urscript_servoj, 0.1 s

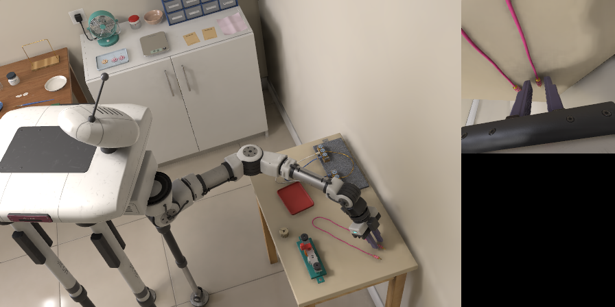R joints -45 84 91 73 -87 -57 6, 949 38 23, 43 -26 -86, 53 85 1, 22. Torso joints 595. Base. Camera 810 -920 1623, -20 64 -75, 98 12 -16
servoj([-0.7927, 1.4694, 1.5939, 1.2657, -1.5227, -0.9878, 0.1003])
rq_move(205)
set_torso([0.595])
set_base([0.000, 0.000, 0.0000])

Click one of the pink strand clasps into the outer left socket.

servoj([-0.7815, 1.4627, 1.5930, 1.2475, -1.5212, -0.9841, 0.1083])
